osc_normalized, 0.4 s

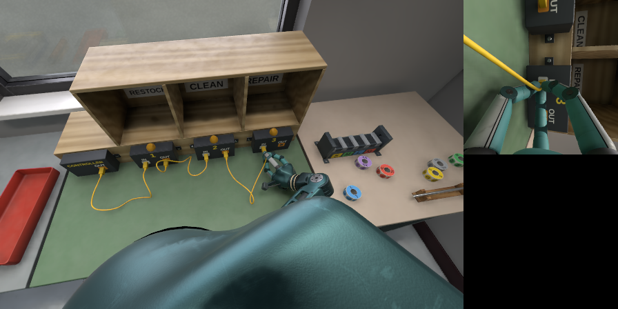R 282 -436 51, 95 -27 -17, -1 -57 82, 0, tips 0 -10 153, 8 5 154, -5 3 150. Base. Head -43 57. Camera 76 -45 704, 40 -37 -84, -69 -73 0

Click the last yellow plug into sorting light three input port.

[0.038, -0.018, 0.002, 0.000, 0.000, 0.000, 1.00, 0.000, 0.000, 0.000, 0.000, 0.000, 0.000, 0.000, 0.000, 0.000, 0.000, 0.000, 0.000, 0.000, 0.000]
